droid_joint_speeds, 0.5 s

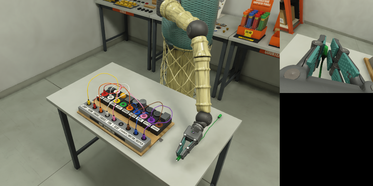R joints 97 -13 -7 61 -107 -47 -33, 1060 -242 86, 71 -62 -32, -66 -75 0, 14. Torso joints 810. Base. Camera 1810 -466 1034, -80 2 -60, 4 100 -1

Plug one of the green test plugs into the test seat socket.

[0.58, 0.06, 0.12, 0.61, 0.07, 0.23, -0.07, 1.00, 0.000, 0.000, 0.000, 0.000]
